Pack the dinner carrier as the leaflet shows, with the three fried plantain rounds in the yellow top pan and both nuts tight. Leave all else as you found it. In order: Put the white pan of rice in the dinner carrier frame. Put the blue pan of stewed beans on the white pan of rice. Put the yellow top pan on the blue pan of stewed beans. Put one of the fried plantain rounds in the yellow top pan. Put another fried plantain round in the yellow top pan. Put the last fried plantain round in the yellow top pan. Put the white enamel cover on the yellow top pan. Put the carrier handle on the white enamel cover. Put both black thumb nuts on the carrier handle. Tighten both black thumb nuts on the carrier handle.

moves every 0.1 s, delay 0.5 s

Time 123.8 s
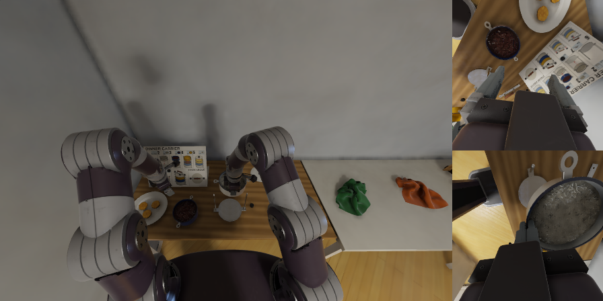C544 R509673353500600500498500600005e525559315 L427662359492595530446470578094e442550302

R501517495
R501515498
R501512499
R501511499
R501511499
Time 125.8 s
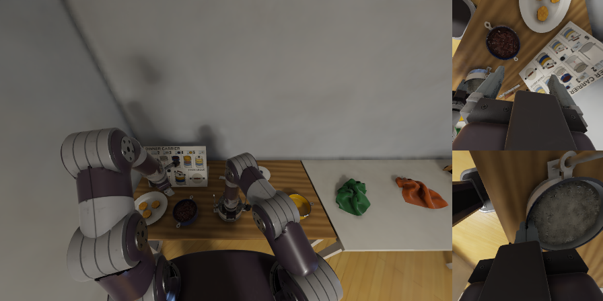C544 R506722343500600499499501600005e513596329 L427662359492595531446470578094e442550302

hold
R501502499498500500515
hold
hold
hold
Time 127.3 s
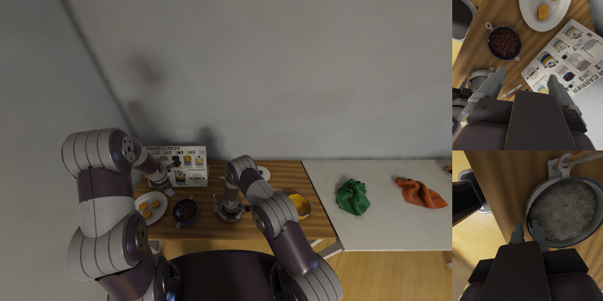C544 R507722343500600500499500600020e514596329 L428662359493595530450471582085e443550302

R549465510511516502500 L518527494494538505500
R549465509507516501500 L517526494494538505490
R548466508503516500500 L515525495494538504500
R548466508500516499500 L514524495494538504494
R549466508498516499500 L514523495495538503500
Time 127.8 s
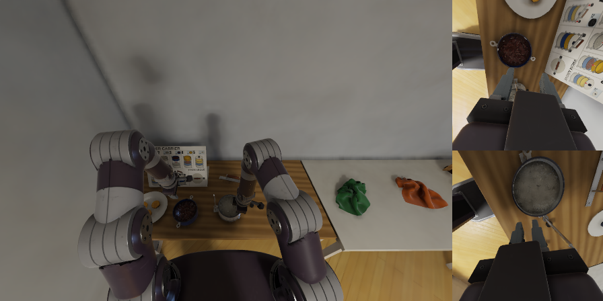C544 R521699347494598520516482597020e528574325 L437675357496597522509478597056e445558312

R549465507497515499500 L513522495496538502500
R549465506498515499500 L512520496496538502500
R550466507499514500500 L511520496496539502500
R550469507500513500500 L511522496496539501500
R545475506501511499500 L511524496497536501500
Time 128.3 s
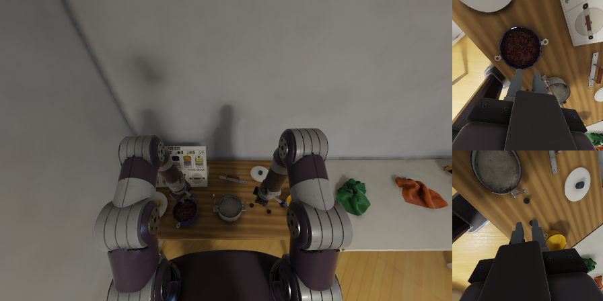C544 R546681353499595532543472586020e547559316 L445690354499599512572493569025e448569321

R532489504501508499500 L509525496498527500500
R519501502501505499500 L506524497498517500500
R509504500 L503515498499508500500
hold
R500499498
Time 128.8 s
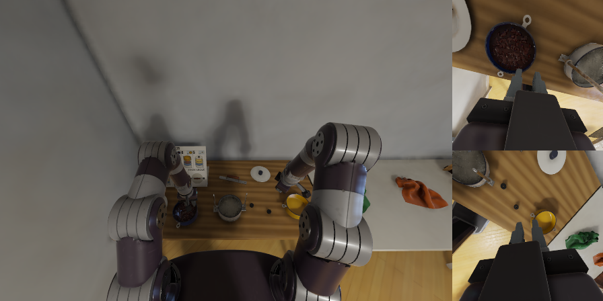C544 R571663357506595529564474572020e558549305 L452702353500600503600500504025e452579328

hold
L499499499500500500500
hold
hold
hold
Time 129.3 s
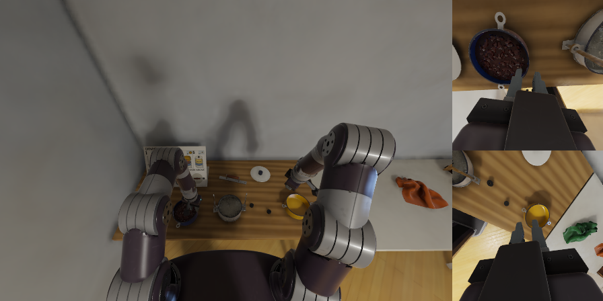C544 R581662358510595530569472567020e562549304 L455712351500600500597500475025e455588331

hold
hold
hold
R499499498
hold
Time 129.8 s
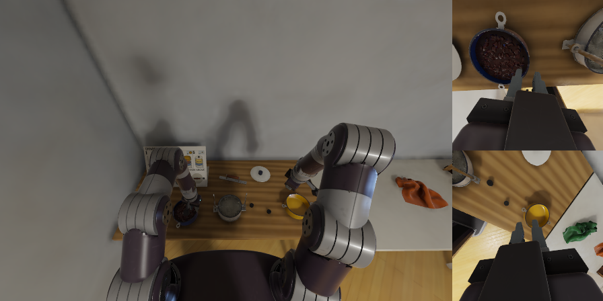C544 R581662358510595530569472566020e562549304 L455712352500600500597500475025e454588331

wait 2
L500508498500500500497
L501517498500500500495
L501522497
R499499499 L501523498
L500522498
L500519498501500500496
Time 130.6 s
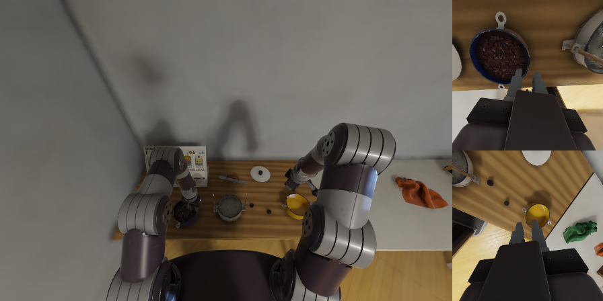C544 R580662358510595530569472566020e562549304 L455712352500600500597500475025e454588331

L499514499
L500510499
hold
hold
hold
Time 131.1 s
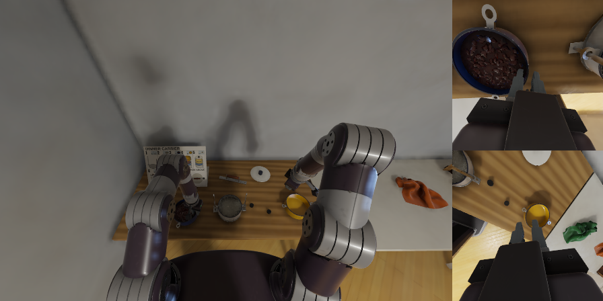C544 R580662358510595530569472566020e562549304 L455724351500600500597500475016e455599334

hold
L499500500500500500484
hold
hold
L500500499
hold
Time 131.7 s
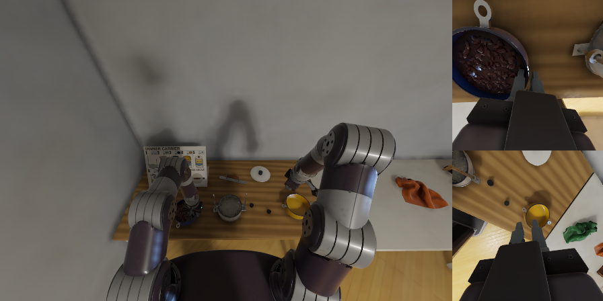C544 R580662358510595530569472566020e562549304 L455728351500600500597500475016e455603335

hold
L500496499
L501492499
L502484501500501500500
L502477502500503501500
L504468502501506501500
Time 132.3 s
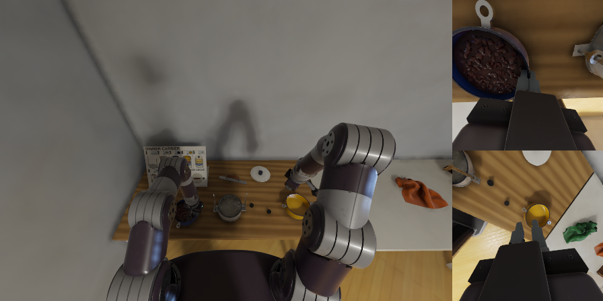C544 R580662358510595530569472566020e562549304 L455728351500600500597500476005e455603335

L507465502500508501500
L509464505500510501500
L509465505500512501500
L508466505501514501500
L508467505501514501500
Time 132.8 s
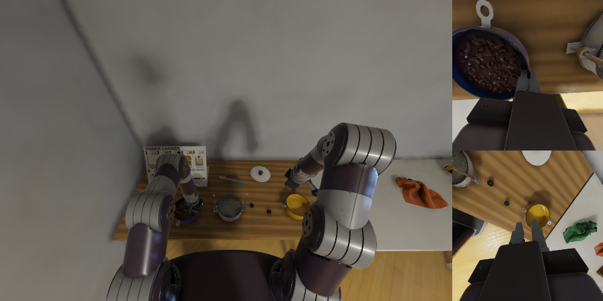C544 R580661358510595530569472566020e562549303 L456721351501600500596499472005e455598333

L508467505501514501500
L508468504500514501500
L508468504500514501500
L508468505501513502500
L508468505502513502500
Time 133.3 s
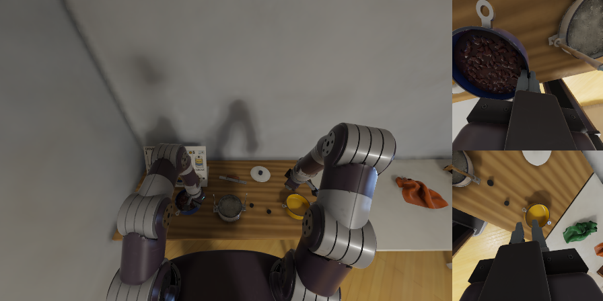C544 R580662358510595530569472567020e562549304 L461704354501600500588499452005e458583329

L509467505501514501500
L509468505501514501500
L510470506501514501500
L513474508501514501500
L515479509502513501500
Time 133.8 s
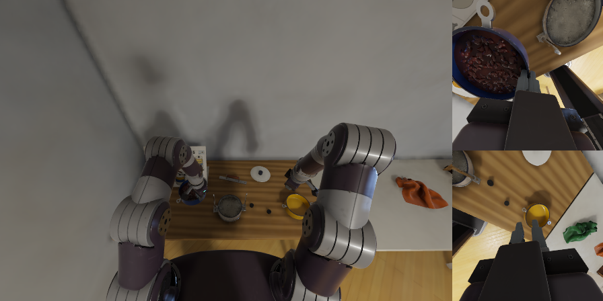C544 R580662358510595530569472567020e562549304 L466688356501600499573499432005e461571323

L518484510502513500500
L520488511502514500500
L520493512502514501500
L521497511502513501500
L521499512502513500500
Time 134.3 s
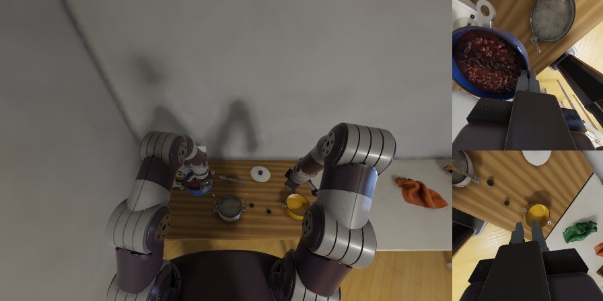C544 R580662358510595530569472566020e562549304 L473673360500600498553499415005e463563317

L521500512502513500500
L522500512502513500500
L523500513503513500500
L523500513503511500500
L522500512502508500500
